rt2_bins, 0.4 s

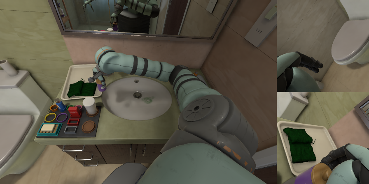R 506 -259 176, 0 -1 -100, 99 -13 0, 36, tips 13 14 104, 18 62 105, 3 62 105. L 399 328 138, 0 0 -100, -87 -50 0, 81, tips 13 10 103, 18 -89 104, 3 -90 105. Base. Head -46 45. Camera 97 -59 601, 42 -51 -75, -72 -69 7

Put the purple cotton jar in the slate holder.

0 153 203 128 128 128 157 188 128 128 128 128 128 128 128 128 128 128 128 128 128 128 128 0 128 128 128 128 128 128 128 128 128 128 128 128 128 128
